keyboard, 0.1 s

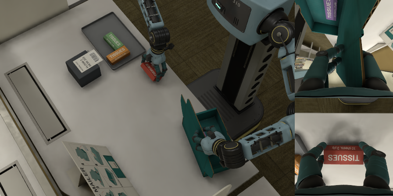R 4 1532 1006, -12 99 -7, 57 1 -82, 77, tips 19 -49 133, 19 44 134, -19 57 132, -19 -59 131. L 171 1345 588, -36 71 61, -85 2 -52, 0, tips 18 9 131, 19 -5 131, -19 -13 130, -19 3 129. Base. Camera 2316, -1 87 49, 100 2 0

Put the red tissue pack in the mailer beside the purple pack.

R> z32 thumb 0 -4 -1 index 0 6 -2 middle 0 6 -1 ring 0 -6 -2 L> a5 r1 w6 q1
